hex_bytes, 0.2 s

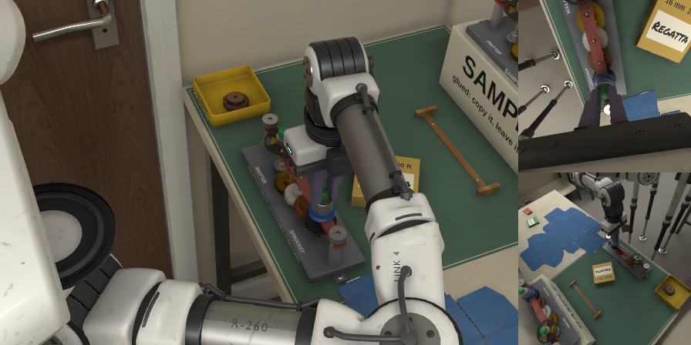R 100 795 698, 1 100 0, 93 -1 37, 14. Base. Camera 908, 1 74 68, 100 -1 0

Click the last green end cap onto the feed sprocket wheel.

7FF801806800800800FFF800800800
